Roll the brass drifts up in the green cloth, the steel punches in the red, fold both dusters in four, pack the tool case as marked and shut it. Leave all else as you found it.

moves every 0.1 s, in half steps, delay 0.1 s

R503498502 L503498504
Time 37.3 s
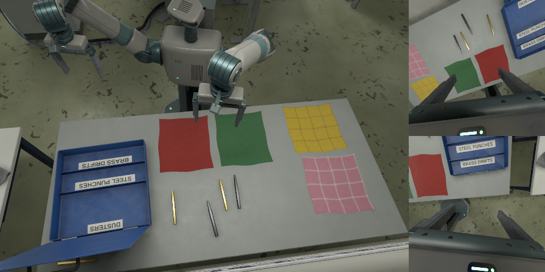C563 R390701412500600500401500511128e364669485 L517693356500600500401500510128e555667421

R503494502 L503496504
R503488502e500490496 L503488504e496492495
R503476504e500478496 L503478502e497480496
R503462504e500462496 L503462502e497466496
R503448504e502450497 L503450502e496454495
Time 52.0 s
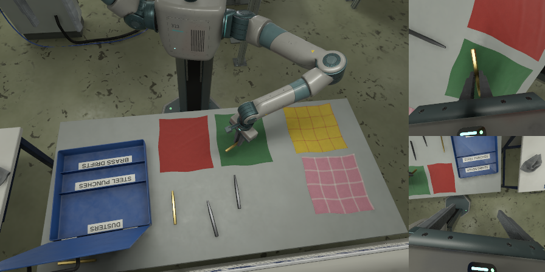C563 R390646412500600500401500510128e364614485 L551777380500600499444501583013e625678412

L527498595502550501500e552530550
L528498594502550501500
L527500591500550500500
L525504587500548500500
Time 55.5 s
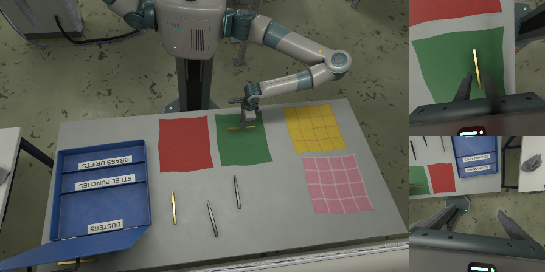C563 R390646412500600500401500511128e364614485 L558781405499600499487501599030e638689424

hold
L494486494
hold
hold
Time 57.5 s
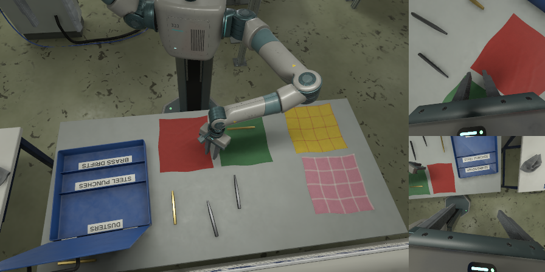C563 R390646412500600500401500510128e364614485 L514775355495598482416506554036e596684390

L415492402489450508500
L418492401489450508500
L418492401489450508500
L416492400489450508500
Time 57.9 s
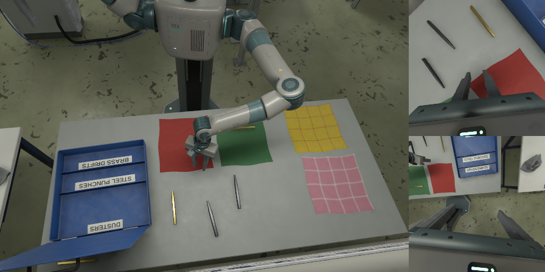C563 R390646412500600500401500511128e364614485 L501774339498597477405505530036e580686384

L415494402491450509500e379514471
L417494403491450509500
L419494402490452506500
L425500405490456506500
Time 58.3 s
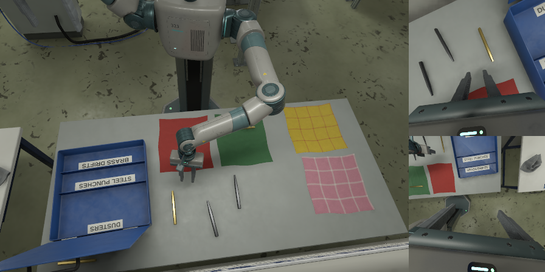C563 R390646412500600500401500510128e364614486 L488773324501596473400502504036e562688380

L434508408491462504500
L448522413
L460532420
L474536435496496503500
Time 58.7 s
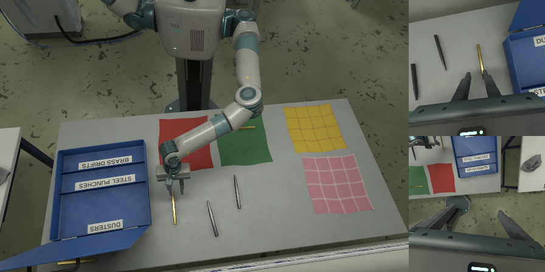C563 R389646412500600500401500511128e364614486 L479776311504595470401500488036e545694379

L484530450
L494520469497500501500
hold
hold
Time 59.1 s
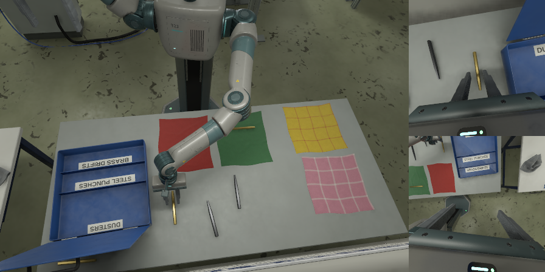C563 R390646412500600500401500510128e364614486 L476780304504595470401500487036e538699379

hold
L502498501
hold
L502500501
L502508501
L503520499
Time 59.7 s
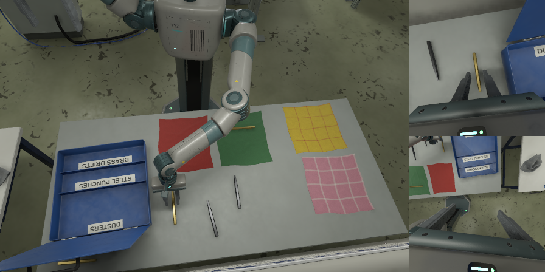C563 R390646412500600500401500511128e364614486 L476780304504595469401500487036e537699380

L503534499500498500500e482524504
L504546497500498500497e475528504
L504552497
L503550495500498500500
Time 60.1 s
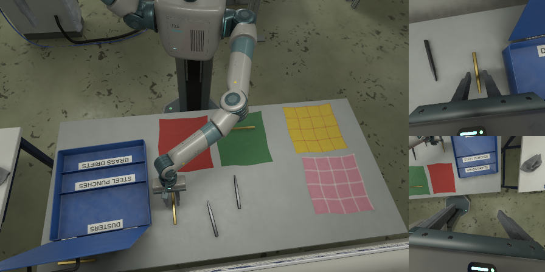C563 R390646412500600500401500511128e364614486 L476786303504595469401500486036e535703380

L503542499
L503530499
L503520502
L503512502
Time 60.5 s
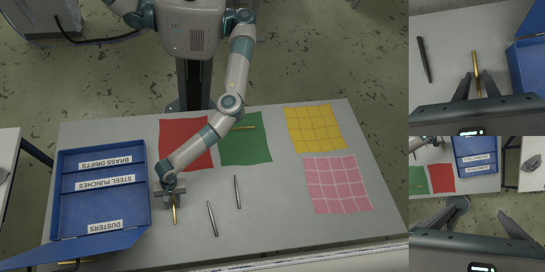C563 R389646412500600500401500511128e364614486 L476792302504595470401500486033e533707381

hold
hold
L501500503
L501500503500500500494
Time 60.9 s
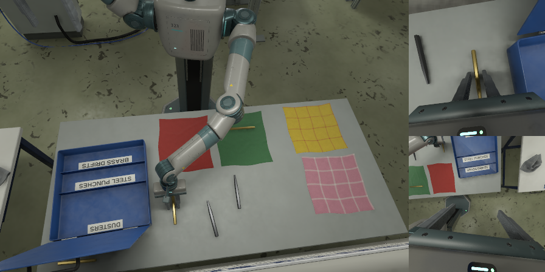C563 R390646412500600500401500511128e364614486 L476794302504595469401500486033e533707381

hold
L503498504500500500494
hold
L503496502499500502497
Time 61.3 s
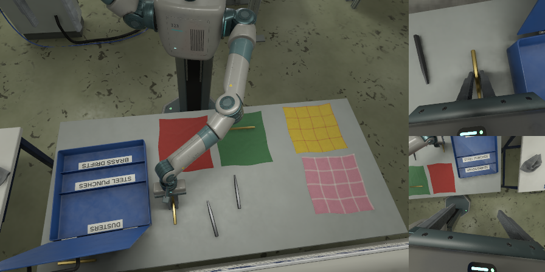C563 R390646412500600500401500511128e364614486 L476794302505595470401500486021e533707381

L503496502
hold
hold
hold
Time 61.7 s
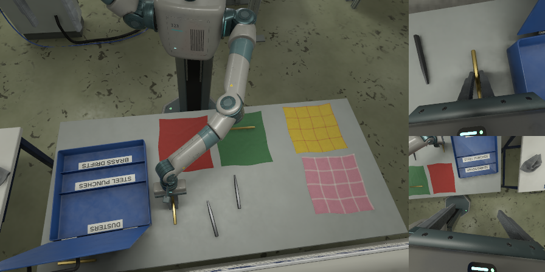C563 R390646412500600500401500511128e364614486 L476794302504595469401499486018e533707381

L503498504500500500494
hold
L503498504500500500496
hold
L503498504500500500496
L503498502500500500504
hold
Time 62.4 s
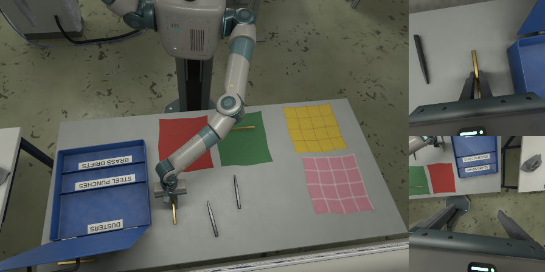C563 R390646412500600500401500511128e364614486 L476794302504595469401500486013e533707381

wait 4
L503482504
L503464504
L503438504
L504420505
L512412516500506500500
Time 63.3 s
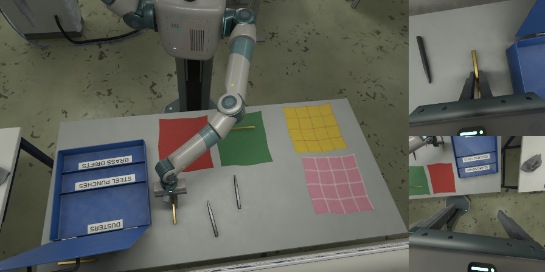C563 R390646412500600500401500511128e364614486 L476789302504595469401500486013e535703380

Re501502494 L524416532500512500500e559440492
L546436558500524500500e601438492
L565460584500536500500e639448497
L579480604500544500500e657460505
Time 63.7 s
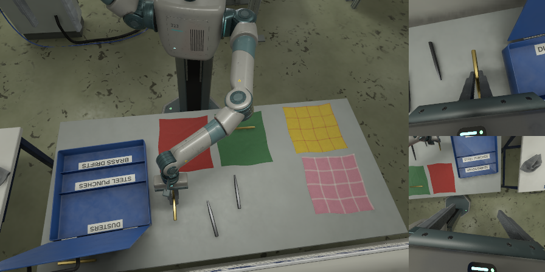C563 R389646412500600500401500511128e364614486 L480777307502595468400500493013e548694379

L588492613502548501500
L588496618502548501500
L589498619503550499500
L587496619503550499500e640486537
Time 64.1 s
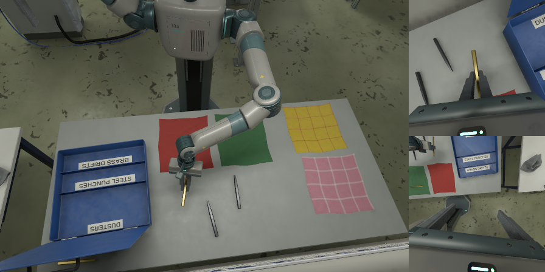C563 R390646412500600500401500510128e364614486 L493776323494595469401500517013e573690381

L588498618501550498500e634488543
L589498620501550498500e630488550
L589500620500550500500e629494556
L589498620502550501500
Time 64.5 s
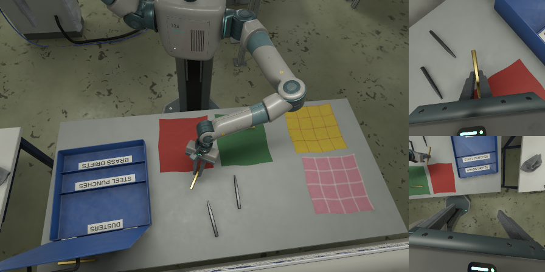C563 R390646412500600500401500511128e364614486 L506776340487595471409501542013e594688388

L589498619502550501500
L589500619503550499500
L589500620501550498500
L589498620501550498500e608500586
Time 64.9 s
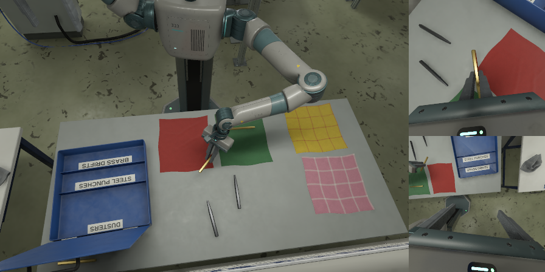C563 R390646412500600500401500510128e364614486 L519776358480595475423500564013e613688399

L589498620500550500500e608500594
L589498620502550501500
L589498620502550501500
L589498620500550500500
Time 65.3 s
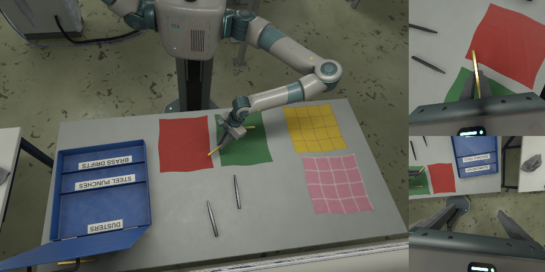C563 R390646412500600500401500511128e364614485 L532776375475595481442500581013e630688414

L587498619500550500500
L587498619501550498500
L587498619501550498500
L585502614501550498500
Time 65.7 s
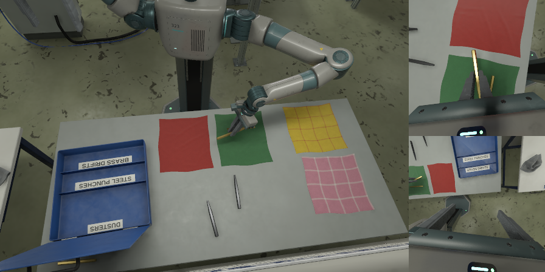C563 R390646412500600500401500511128e364614485 L546776393471595488465501594013e644692434

L577508605500546500500
L558528581502534501500
L537548553e518520554
L518562529501510498500e505514512
